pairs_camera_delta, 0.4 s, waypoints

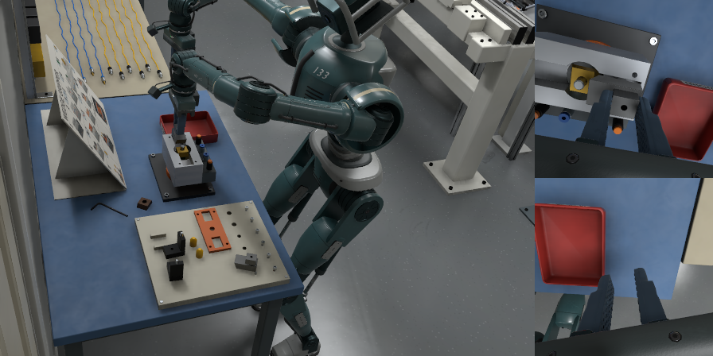R -277 -344 1871, -14 75 64, -60 -58 55, 24. L -250 -145 1711, -17 75 63, -34 -65 68, 26. Base. Camera 1155, 13 -75 -65

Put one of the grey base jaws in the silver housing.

R: position x=+0 y=+0 z=+0 | L: position x=+3 y=+2 z=+3 rotation rx=-1.5 ry=-2.5 rz=+2.6 grip=-26 | base forward=+0 left=+0 turn_left=+0.0
